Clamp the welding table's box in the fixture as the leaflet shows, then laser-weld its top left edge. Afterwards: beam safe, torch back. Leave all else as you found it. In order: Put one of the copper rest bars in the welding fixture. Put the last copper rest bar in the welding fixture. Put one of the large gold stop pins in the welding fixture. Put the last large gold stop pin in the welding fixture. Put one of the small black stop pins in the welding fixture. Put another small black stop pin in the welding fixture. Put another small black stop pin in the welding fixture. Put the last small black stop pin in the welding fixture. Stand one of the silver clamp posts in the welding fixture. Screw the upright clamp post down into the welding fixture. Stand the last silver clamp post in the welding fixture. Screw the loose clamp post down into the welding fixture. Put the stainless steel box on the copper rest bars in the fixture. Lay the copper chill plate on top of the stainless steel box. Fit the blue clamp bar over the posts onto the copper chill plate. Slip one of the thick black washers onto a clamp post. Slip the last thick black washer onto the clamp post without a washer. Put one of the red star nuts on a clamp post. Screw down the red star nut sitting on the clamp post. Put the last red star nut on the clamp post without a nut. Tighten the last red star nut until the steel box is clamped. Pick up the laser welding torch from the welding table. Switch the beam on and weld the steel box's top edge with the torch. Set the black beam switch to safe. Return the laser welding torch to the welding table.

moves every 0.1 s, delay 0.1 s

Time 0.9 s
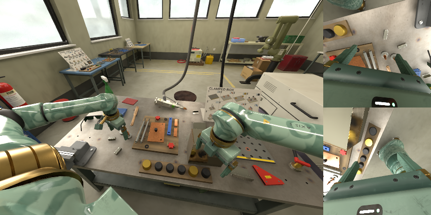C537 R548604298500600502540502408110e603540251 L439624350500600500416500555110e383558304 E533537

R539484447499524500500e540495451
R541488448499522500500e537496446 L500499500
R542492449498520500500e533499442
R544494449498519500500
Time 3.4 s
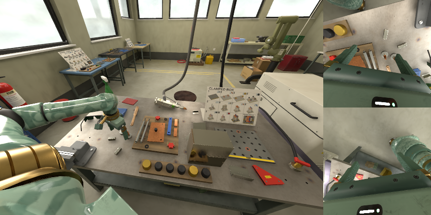C536 R628595208500600500415500448110e603548140 L439624351500600501416500554110e383557305 E533537

L502501515508496498500
L503501520510495498500
L504501525512495498500
L504499529514495497500
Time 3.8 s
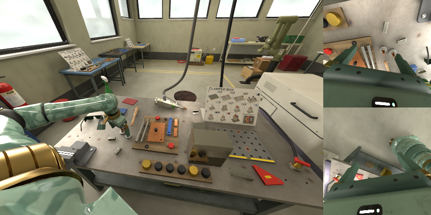C536 R628595208500600500415500448110e603548140 L440625358502599513413495548110e384557306 E533537

L505497533516495496500e501502501
L506495537518495495500e502499503
L507492540520496494500e502499503
L509488542522498493500e502502502
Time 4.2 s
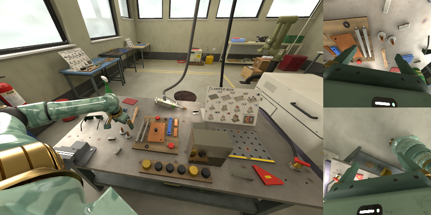C536 R628595208500600500415500448110e603549140 L442623373506593536409490540110e385557307 E533537

L512484542523500492500e502500503
L515480541524503491500e502499503
L518476539525506491500e502499503
L521473534524509491500e502499503
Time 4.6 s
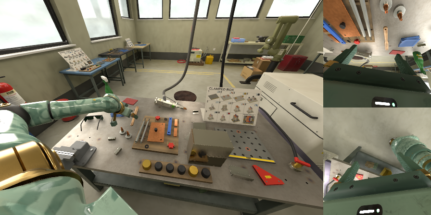C536 R628595208500600500415500448110e603548140 L447616390516575564408488538110e386556308 E533537

L525472527523513491500e502499503
L528473519522517492500e502498503
L531475510520521494500e502497503
L532479501517524496500e502497503
